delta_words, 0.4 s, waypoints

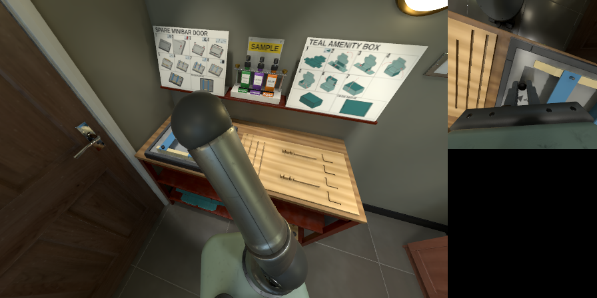R -48 583 502, 1 100 0, -100 1 -9, 17. Base. Camera 697, 0 75 66, 100 0 0

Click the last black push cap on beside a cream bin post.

R left 95 away 4 tipaway 0 close 17 B500500500
